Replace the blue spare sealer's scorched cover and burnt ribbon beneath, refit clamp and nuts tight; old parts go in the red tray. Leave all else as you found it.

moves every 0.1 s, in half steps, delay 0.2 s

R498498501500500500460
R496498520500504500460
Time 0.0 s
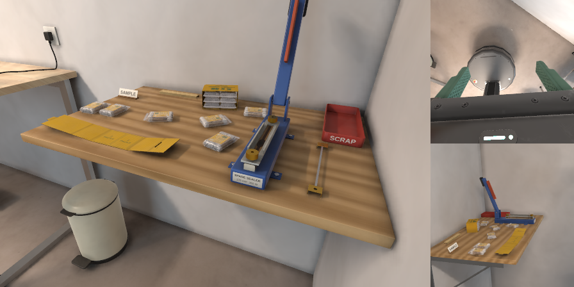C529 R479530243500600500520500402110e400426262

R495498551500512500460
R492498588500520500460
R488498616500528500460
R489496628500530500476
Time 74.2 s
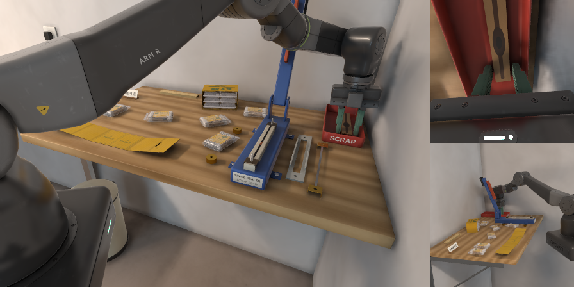C529 R594578407506600497591493460035e511493369

R499480498
R499448498
R490420493
R478404483
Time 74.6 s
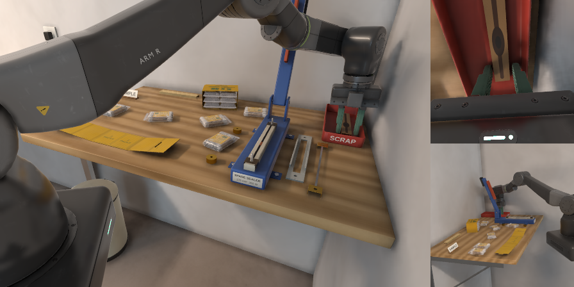C529 R594577407506600496591493460033e511492369

R455420468
R428456447
R409486433
R404496429
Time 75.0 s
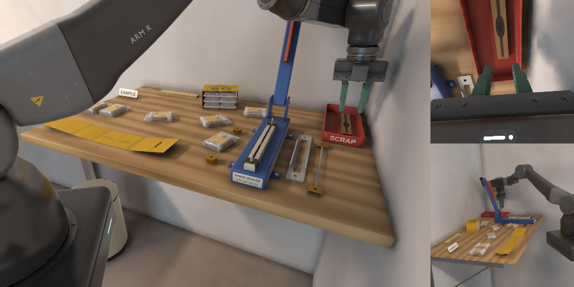C529 R590559403506600497591493460033e506477365

R404498429
R402498429
R402500429
R404500429501498502500
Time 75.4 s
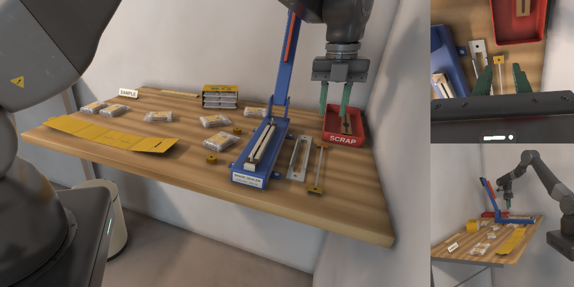C529 R570558389507600497591493460033e493455355

R404498429
R405498428501500504500
R404498429
R404500429501500504500
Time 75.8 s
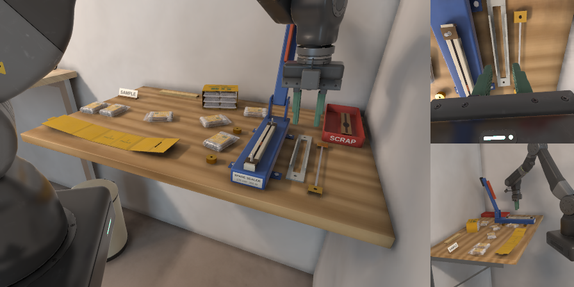C529 R549558374506600498592494461033e480441345

R406504432
R409514435501500504500
R431528450
R466542475501500504500
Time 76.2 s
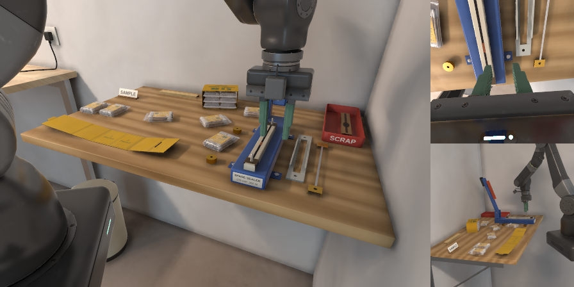C529 R529558359504600499592496461033e468432335

R491546495
R500538500501500504500
R498524499
hold
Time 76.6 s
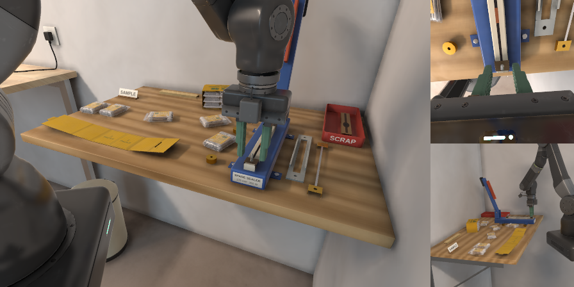C529 R519566352501600499592499461033e468432335

hold
hold
R500498500500500500487
hold
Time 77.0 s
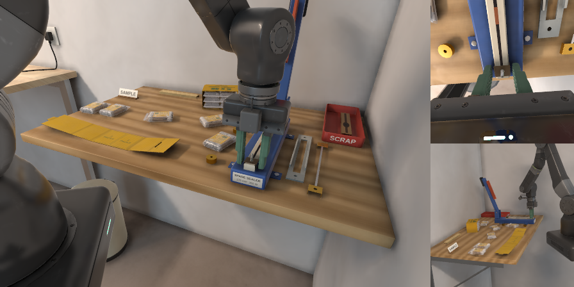C529 R519570352500600500592500461033e471434337

hold
hold
hold
hold
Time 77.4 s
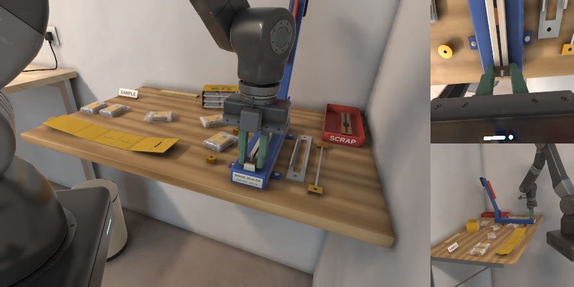C529 R519569353500600500592500461025e471434337

R499492498500500500493
R499478498500500500504
R500464500
R502452499
R527456500
R569470500
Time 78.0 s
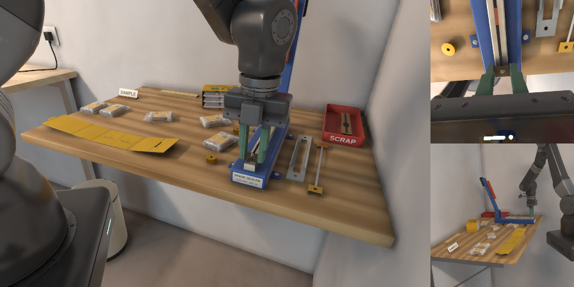C529 R519565353500600500592500461025e468432335

R599486511
R607496526
R600500543
R592500557
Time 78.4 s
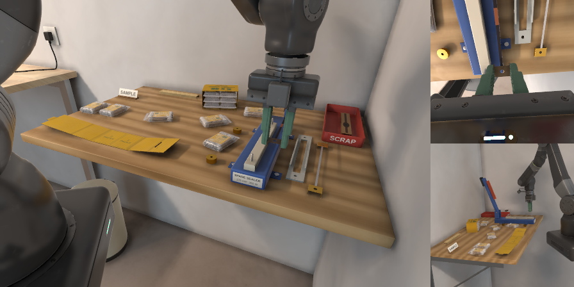C529 R529559353499600500592500461025e472433334

R584498569
R577498577
R571498582
R571500582
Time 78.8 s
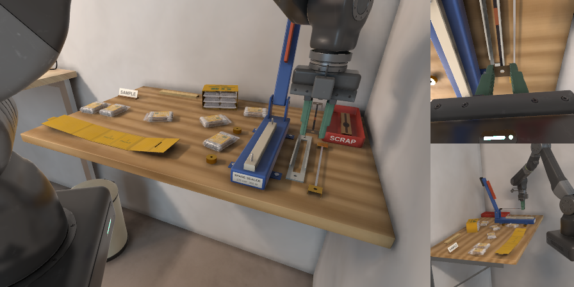C529 R553559366499600499592501461025e485443342

R573500583502502499500
R573498583
R570504580
R567518575
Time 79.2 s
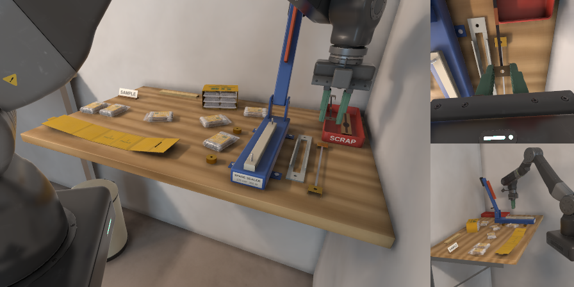C529 R570559384499600499592501460025e495456352

R554536558
R527550529
R508542509
R500518500
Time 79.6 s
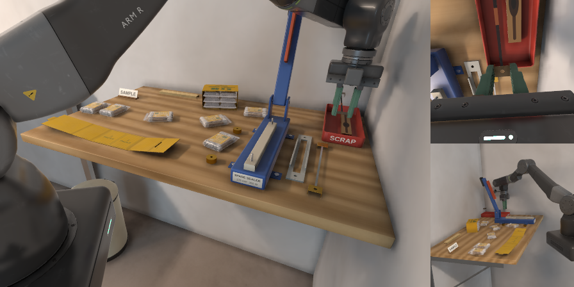C529 R584563400499600499592501460025e505474362

hold
hold
hold
hold
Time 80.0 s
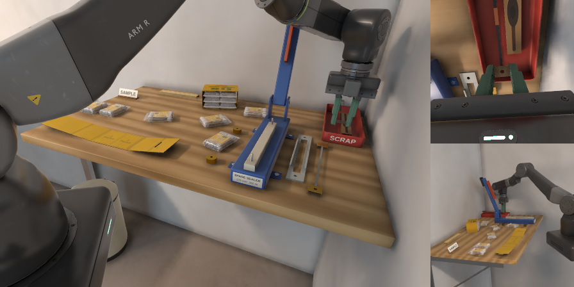C529 R585569401500600500592500460025e507478363

R495522494
R494544492
R495546494
R497530497
R499514498
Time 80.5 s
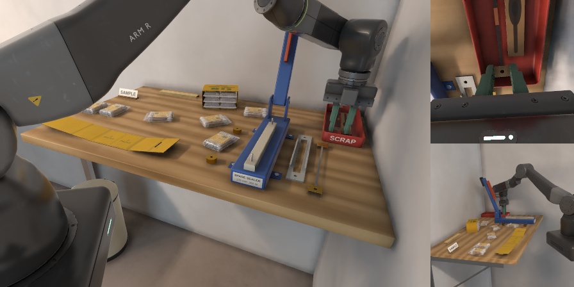C529 R584574401499600500592500460025e507479364

hold
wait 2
R499500498498500499510
R499500498498500499508
hold
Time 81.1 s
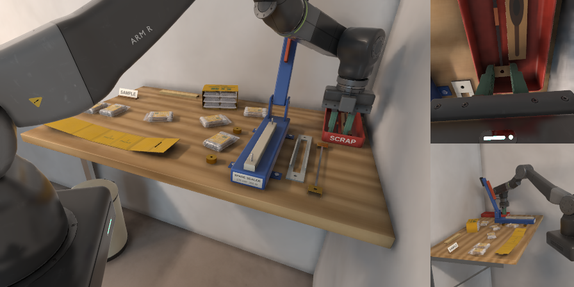C529 R584578401500600501592500460025e508481364

hold
hold
hold
R498480499
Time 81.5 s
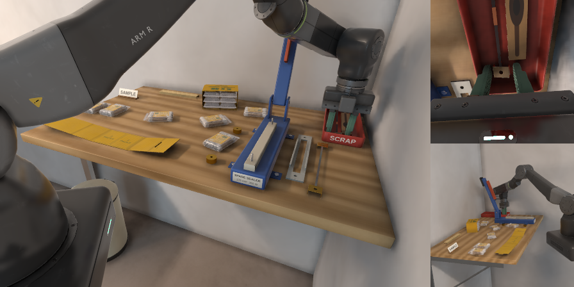C529 R584579400500600500592500460035e508481364

R498454499
R495424494
R495406490
R483408472
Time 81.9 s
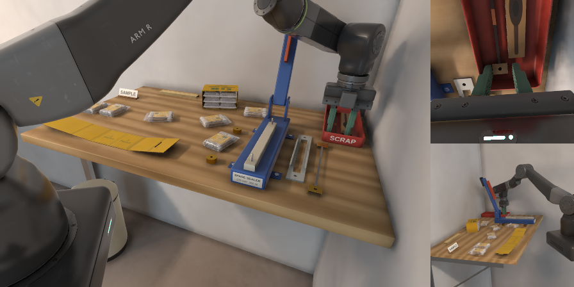C529 R584574401500600500592500460033e507479364

R462432445
R448454422500502500500
R443468412
R442474409499502502500
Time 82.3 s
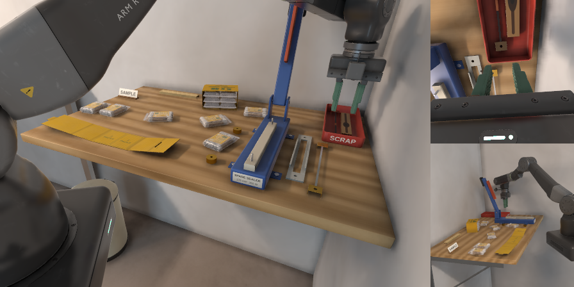C529 R580557395500600500592500460033e501466358

R442478409
R442478409
R441476411500502500500
R447478419
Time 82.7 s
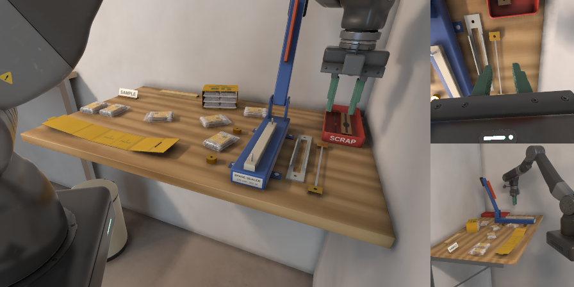C529 R568551376500600500591500459033e491449346

R457482435
R473490458
R488496484
R497498497
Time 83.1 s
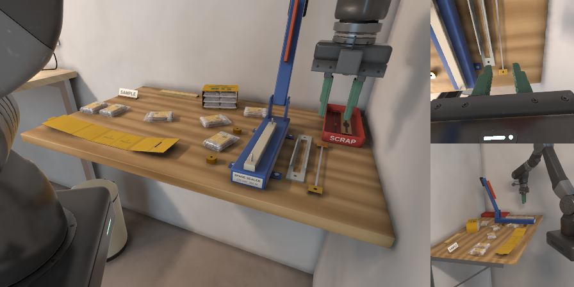C529 R557546359500600500591500458033e482439335

R498498499
hold
R494510492500500500505
R488534478
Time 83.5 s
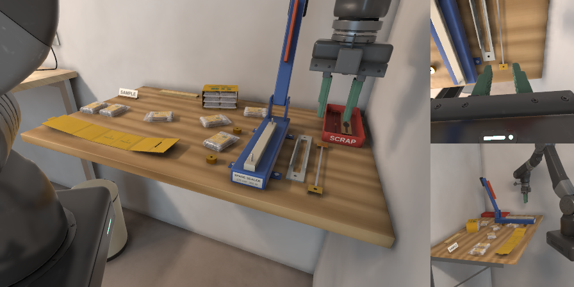C529 R556546357500600500591500458033e481438334

R482558463
R478574454
R476582453
R478584456
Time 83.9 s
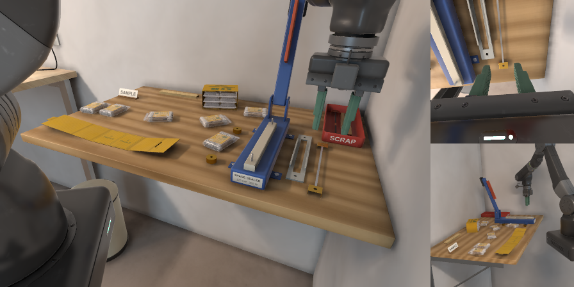C529 R554553352500600500591500458038e482439334

R483576468
R490562484
R497546497
R498532499
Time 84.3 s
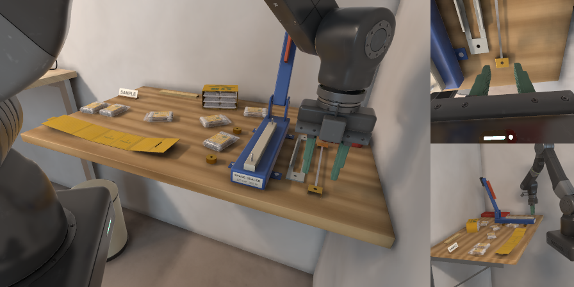C529 R550569344500600500591500458038e489443334

R498518499
R498508499
hold
hold
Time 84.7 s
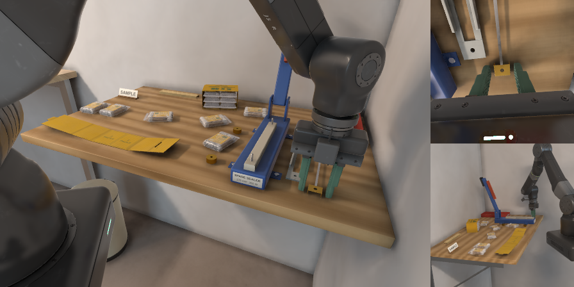C529 R549579343500600500591500458038e494447336

hold
R498498499500500500482
hold
hold
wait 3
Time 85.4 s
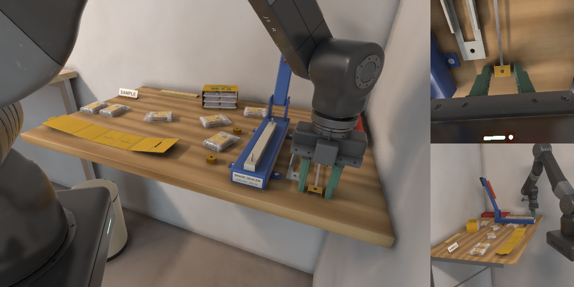C529 R549579343500600500591500458038e494447336

hold
R499498498500500500493
R499498498500500500504
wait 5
R498464499
R498428499
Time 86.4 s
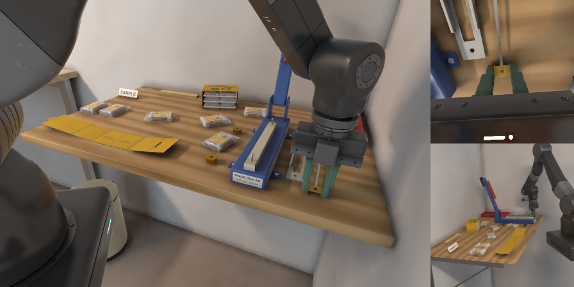C529 R549579343499600500591500458025e494447336

R494400500
R484394504
R450418514500498500500
R413454526
